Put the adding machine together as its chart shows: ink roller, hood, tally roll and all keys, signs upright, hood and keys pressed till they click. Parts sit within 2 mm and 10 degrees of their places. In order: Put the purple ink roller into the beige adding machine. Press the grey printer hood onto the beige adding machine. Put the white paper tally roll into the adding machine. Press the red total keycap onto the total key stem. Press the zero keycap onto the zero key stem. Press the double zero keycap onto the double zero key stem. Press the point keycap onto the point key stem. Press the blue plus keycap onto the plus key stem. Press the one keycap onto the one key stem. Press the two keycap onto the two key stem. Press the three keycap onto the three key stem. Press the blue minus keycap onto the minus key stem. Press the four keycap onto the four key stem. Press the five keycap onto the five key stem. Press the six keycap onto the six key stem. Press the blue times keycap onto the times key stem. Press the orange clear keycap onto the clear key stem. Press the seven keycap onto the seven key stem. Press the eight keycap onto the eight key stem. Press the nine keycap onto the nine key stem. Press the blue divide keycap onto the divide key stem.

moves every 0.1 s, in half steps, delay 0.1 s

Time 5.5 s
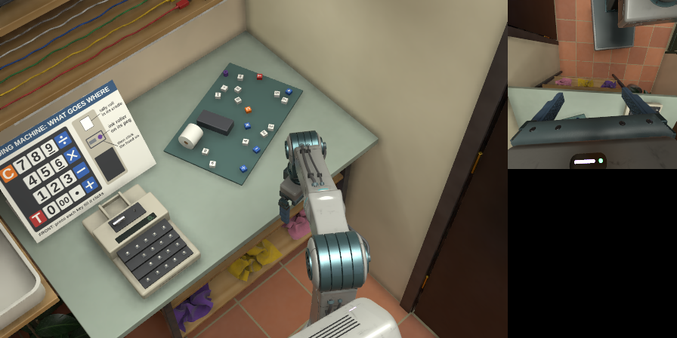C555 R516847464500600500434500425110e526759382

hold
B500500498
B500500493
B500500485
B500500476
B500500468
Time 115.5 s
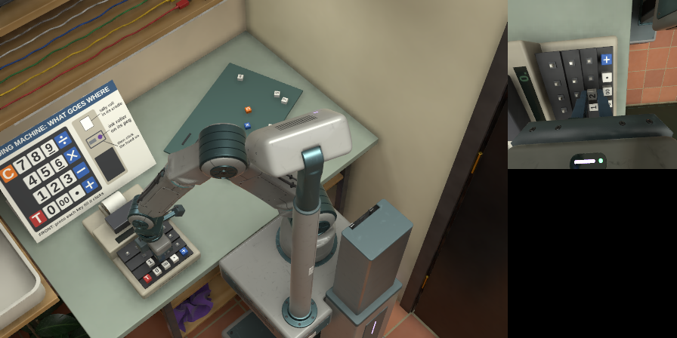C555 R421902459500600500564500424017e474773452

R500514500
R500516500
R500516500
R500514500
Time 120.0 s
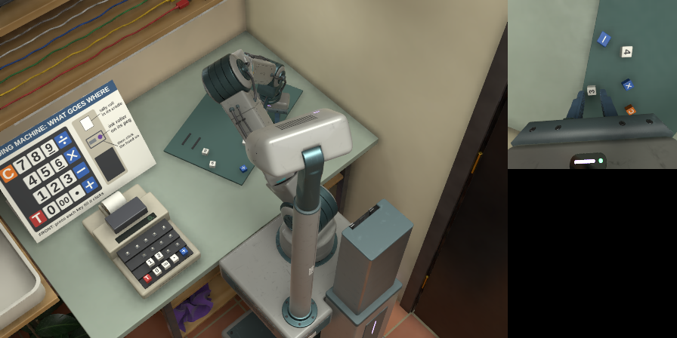C555 R499910576500600500402500519028e473791518

R502520500
R500512500
hold
hold
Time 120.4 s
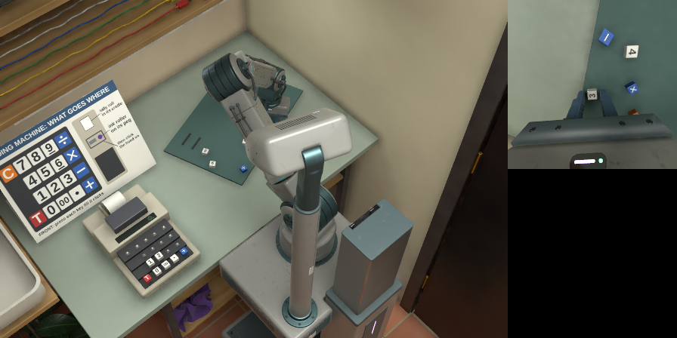C555 R499913576500600500402500519028e473792520

R500500500500502500480
hold
R500500500500500500500
hold
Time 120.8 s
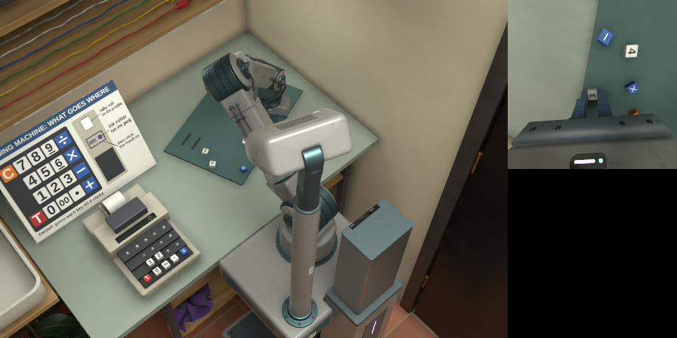C555 R499913576500600500402500520017e473792520

hold
hold
R496472491500496500500
R487446476500490500500
R465438446500476500500e499448425
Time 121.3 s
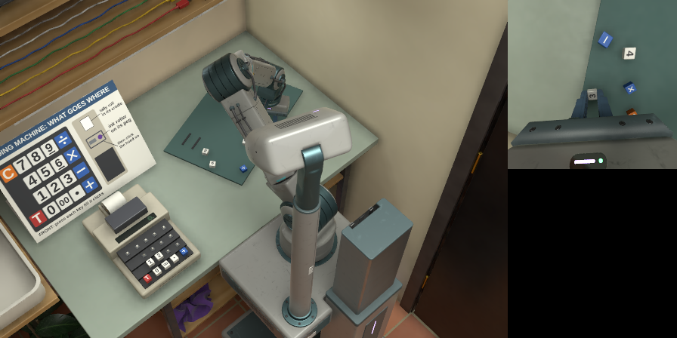C555 R498907574500600500401500516017e474788515

R444448415500460500500e502440406
R430464396500446500500
R427478388500436500500
R427486386498428498500
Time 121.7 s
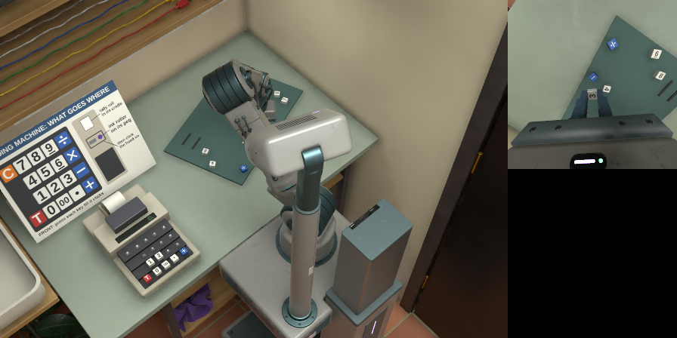C555 R484899554500600501402500479017e477775495

R427486386498424498500
R427484386500420500500
R427484386500416500500e541470429
R427484386498414500500e537476438
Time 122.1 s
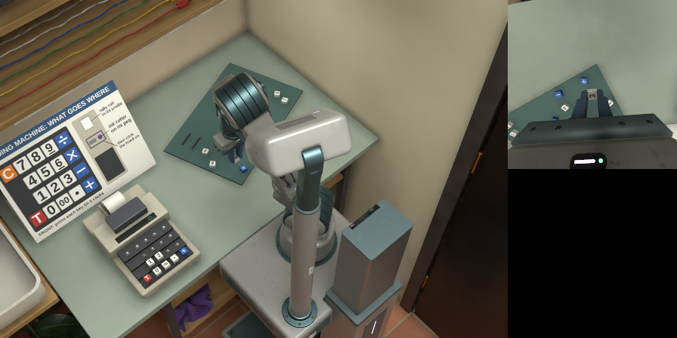C555 R471896532500600501426501433017e483768482

R427486386498414500500
R427484386498414500500
R427484386498416500500
R427484386500418500500
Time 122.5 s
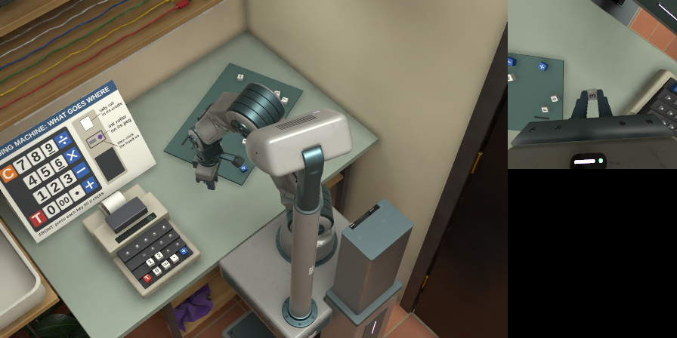C555 R453892504500600500489500401017e492763468

R427484386500422500500
R427484386498426500500
R427486388498432500500
R427496390498442500500e472512463
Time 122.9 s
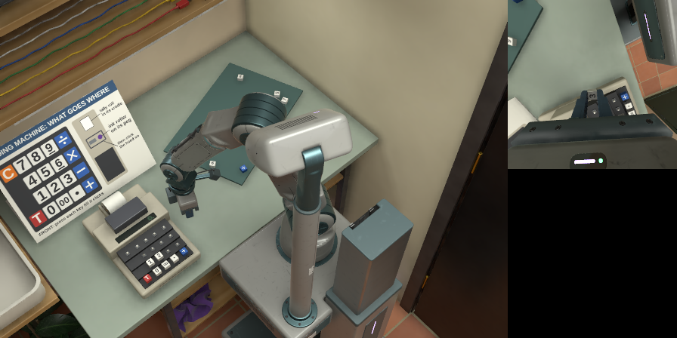C555 R437889480500600500543500410017e492763462

R433508397498452500500e461518459
R453526428498470500500
R474536462498486502500
R489526488498494502500
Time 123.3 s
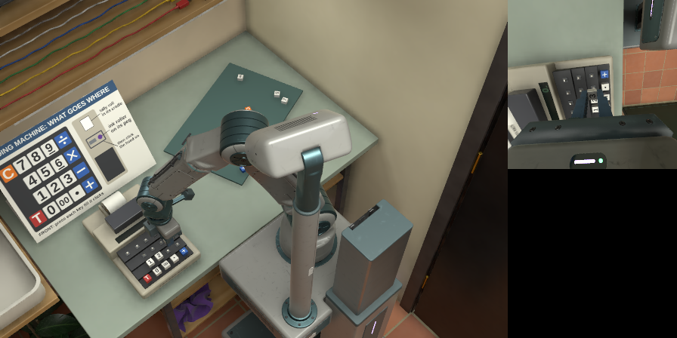C555 R427894464500600500564500423017e483767455

hold
hold
hold
hold
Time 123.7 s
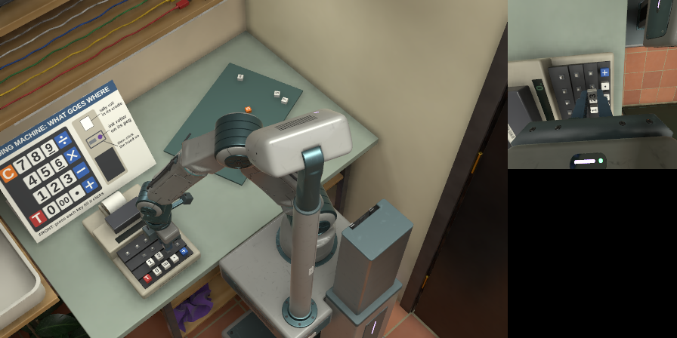C555 R427895463500600500565500424017e482768455

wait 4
R500512500
R500524502
R500528502
R500524500
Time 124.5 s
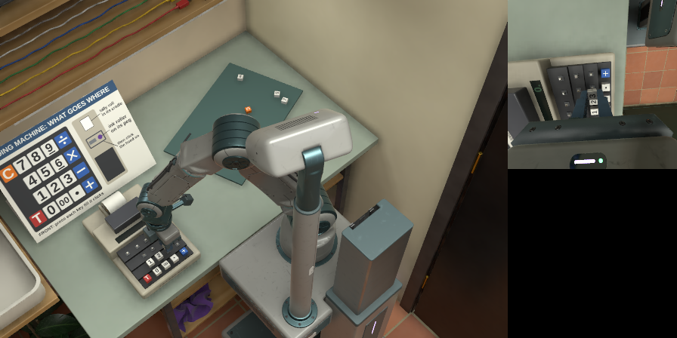C555 R427898464500600500565500424017e479770455

R500518500
R500516500
R500514500
R502514500
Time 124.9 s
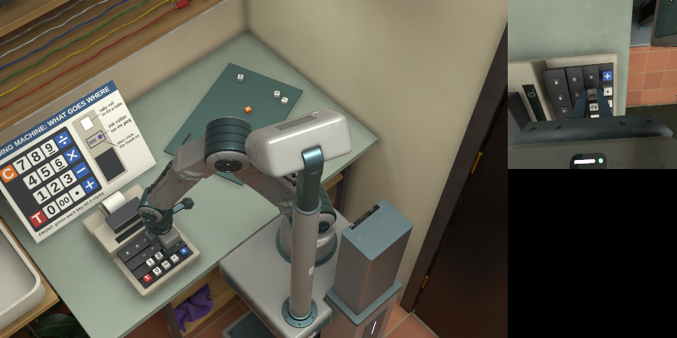C555 R427902463500600500565500424017e476771455

R500514500
R500516500
R500516500
R500514500
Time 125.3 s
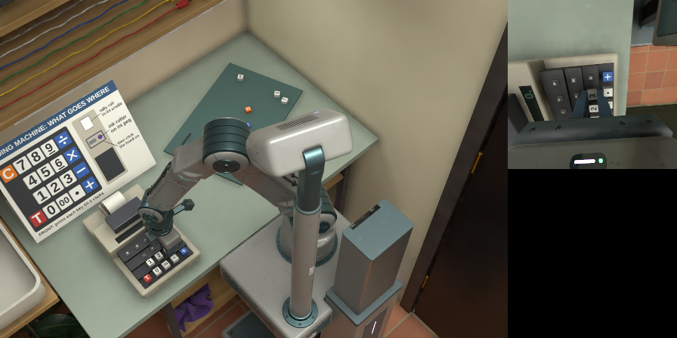C555 R427903463500600499565500424017e475771455

R500506500
R500498502
hold
R500496502
